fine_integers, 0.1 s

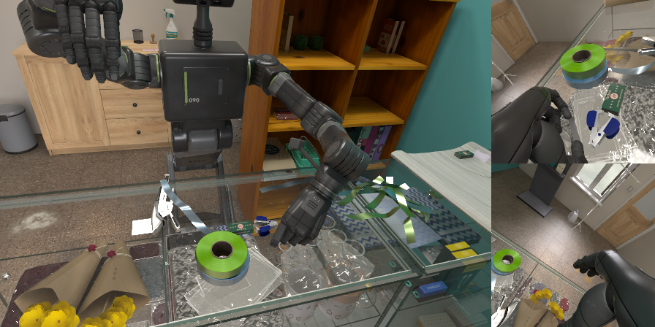R 544 -221 365, 0 0 -100, 100 0 0, 96, tips 15 -12 123, 21 106 124, 4 106 125, -13 107 122, -28 104 102. L 637 73 9, -23 -24 -94, -71 70 0, 22, tips 17 -21 106, 17 -72 108, 6 -44 65, -10 -41 58, -21 -41 53. Camera 1051 -158 504, -79 26 -56, 26 96 8
54418,-22102,36482,-22213,-22182,-55,9600,1493,-1202,12307,2112,10563,12425,394,10632,12533,-1256,10667,12163,-2815,10435,10223,63665,7281,922,10935,-26011,1843,2173,1694,-2126,10643,1687,-7153,10779,610,-4445,6461,-1015,-4107,5785,-2150,-4063,5263

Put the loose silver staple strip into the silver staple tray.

54385,-22100,36498,-22217,-22185,-58,9600,1492,-1200,12307,2113,10562,12425,393,10631,12533,-1256,10666,12164,-2815,10434,10224,62739,6766,2621,11573,-26535,1504,1829,1661,-2378,10538,1767,-6796,10665,611,-4453,6627,-1034,-4224,5862,-2140,-4046,5376
